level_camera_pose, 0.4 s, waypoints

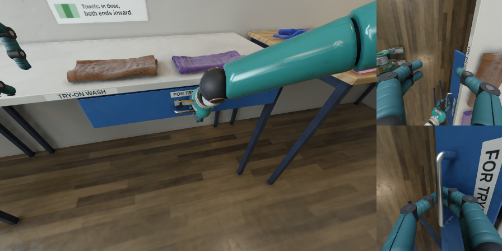R 26 338 442, -15 77 63, -17 -64 75, 0, tips 0 -8 146, 12 7 147, -12 6 148. L -322 118 264, -3 99 13, -19 -14 97, 65, tips 0 42 145, 12 -41 147, -12 -41 146. Base. Head -12 43. Camera 1048, 0 68 73, 100 0 0
R506585361485577563483436575000t500500500i500500500m500500500 L419529316497599513481486597065t500500500i500500500m500500500 B500500500 E500500

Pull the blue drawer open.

R506584361t500525485i500483491m500482490 L419529316497599514481486597066t500501500
